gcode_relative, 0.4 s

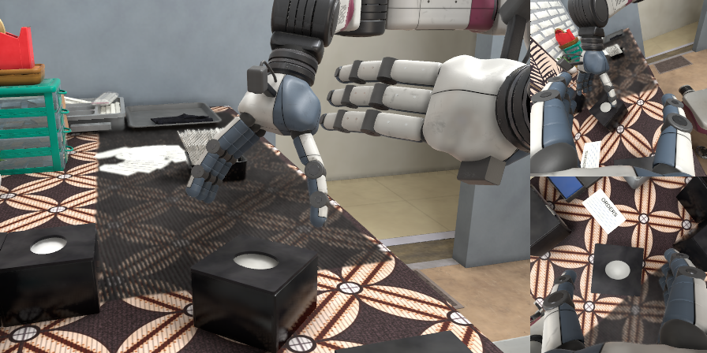R 689 78 974, 35 34 -87, 81 -58 9, 126, tips 0 -74 145, 23 72 147, 0 72 147, -23 72 147. L 575 208 1082, 6 -96 -28, -91 6 -40, 126, tips 0 76 145, 23 -74 147, 0 -74 147, -23 -74 147. Camera 836 661 1196, -24 -92 -31, -97 26 0

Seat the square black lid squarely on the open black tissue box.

T1 G91 G1 X-14.2 Y-13.3 Z20.2 A4.4 B-3.5 C0.3 S126.1
